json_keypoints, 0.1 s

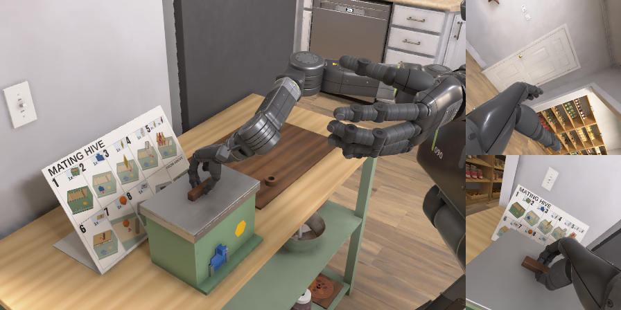R 620 -120 208, 24 1 -97, 70 -69 17, 13, tips 15 31 124, 24 59 125, 6 59 125, -10 42 56, -22 41 51. L 468 351 668, 93 -32 15, -34 -92 16, 96, tips 15 12 123, 21 -106 124, 4 -106 125, -13 -107 122, -28 -104 102. Camera 655 825 889, -10 -84 -53, -99 12 0
{"right": {"points": [591.0, -121.3, 324.9, 608.4, -108.5, 205.7, 631.5, -131.3, 211.1], "thumb": [15.0, 31.2, 124.3], "index": [23.6, 59.3, 125.1], "middle": [6.0, 59.1, 125.2], "ring": [-10.1, 42.2, 56.0], "little": [-21.8, 41.5, 50.6]}, "left": {"points": [356.2, 389.3, 649.1, 448.5, 297.3, 677.1, 488.3, 404.6, 658.2], "thumb": [15.0, 12.0, 123.1], "index": [21.1, -105.6, 124.2], "middle": [3.9, -106.2, 125.3], "ring": [-12.6, -106.9, 121.5], "little": [-28.1, -104.4, 102.2]}}

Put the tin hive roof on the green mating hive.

{"right": {"points": [593.9, -122.8, 321.0, 613.8, -112.4, 202.7, 627.9, -126.3, 205.5], "thumb": [17.4, 51.9, 117.2], "index": [21.6, 49.8, 122.4], "middle": [5.3, 50.3, 121.2], "ring": [-10.6, 41.7, 56.7], "little": [-21.1, 40.6, 51.2]}, "left": {"points": [355.9, 389.3, 649.1, 448.2, 297.2, 677.1, 488.0, 404.5, 658.3]}}
